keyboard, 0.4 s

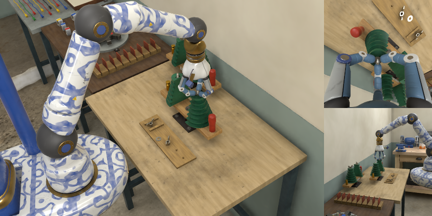R 37 869 1029, 0 100 1, -68 0 73, 15, tips 0 -16 132, 13 7 132, -13 7 132. Base. Camera 1040, -7 67 74, 100 10 0

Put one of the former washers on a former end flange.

> f1 x15 thumb 0 -2 2 index 4 2 3 middle -3 2 3
